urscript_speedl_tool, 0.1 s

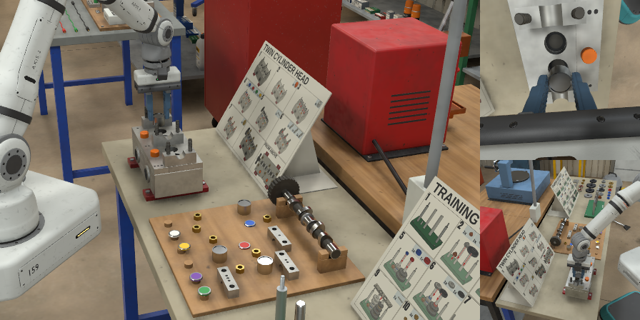R -195 738 1682, 0 100 0, -94 0 -34, 31. Base. Camera 871, 1 46 89, 100 -2 0

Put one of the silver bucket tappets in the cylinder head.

speedl(in_tool([-0.001, -0.011, 0.037, 0.00, 0.00, 0.00]), a=5)
rq_move(255)
set_base([0.000, 0.000, 0.00])
